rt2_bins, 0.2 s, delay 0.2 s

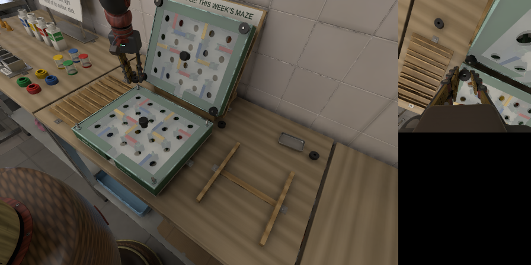R 578 339 975, 7 6 -100, 58 -81 -1, 29. Base. Camera 220 -294 1453, 51 41 -76, 67 -74 5

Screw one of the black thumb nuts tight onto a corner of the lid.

0 127 128 128 128 128 128 210 128 128 128
